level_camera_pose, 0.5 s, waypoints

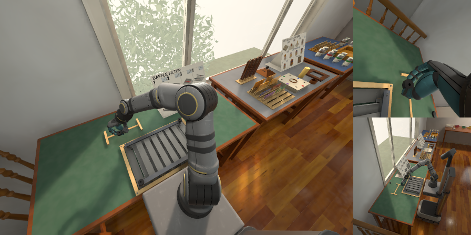R -298 567 382, 0 100 0, -99 0 10, 24, tips 13 19 105, 19 56 106, 6 56 106. Base. Camera 734, 0 76 65, 100 0 0
R426642345500600500401500510024t500500500i500500500m500500500 B500500500

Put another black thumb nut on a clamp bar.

R426657345500600500401500510022t500501500i500499500m500498499
